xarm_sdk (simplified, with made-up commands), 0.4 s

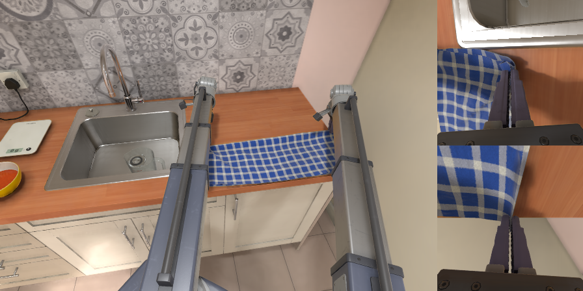R 937 107 951, 35 -5 -93, 64 74 20, 3. L 531 524 950, -35 -5 -93, 63 73 -27, 2. Camera 27 50 1637, 56 41 -72, 59 -81 0
right.set_servo_cartesian([937.5, 106.8, 950.6, 167.8, 17.2, 135.3])
right.set_gripper_position(31)
left.set_servo_cartesian([531.1, 524.0, 950.4, -163.6, -13.2, 135.3])
left.set_gripper_position(26)

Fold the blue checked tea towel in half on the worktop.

right.set_servo_cartesian([953.5, 122.1, 951.8, 165.6, 16.0, 135.0])
right.set_gripper_position(57)
left.set_servo_cartesian([547.7, 538.8, 950.4, -163.2, -12.4, 135.1])
left.set_gripper_position(0)
